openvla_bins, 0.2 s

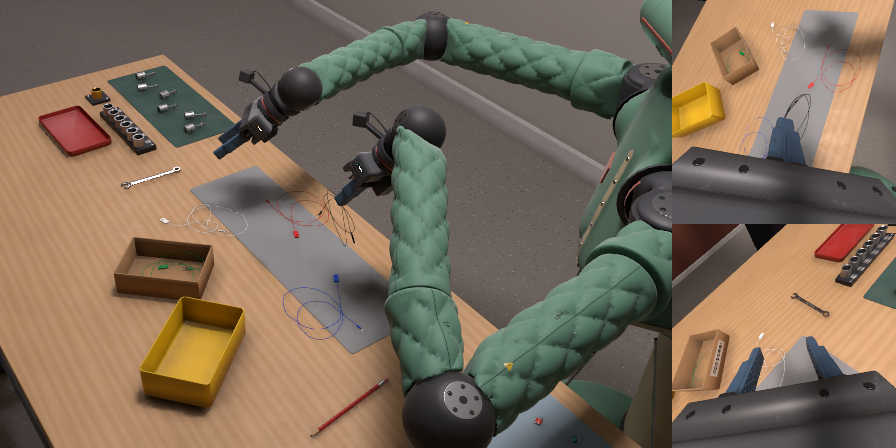R -237 -165 1622, -80 51 32, 1 -51 86, 60. L 14 -47 1411, -60 51 62, 65 -13 75, 0. Camera 1857, 3 -79 -61

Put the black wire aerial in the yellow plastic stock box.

128 128 128 128 128 128 139 111 129 104 112 132 143 0
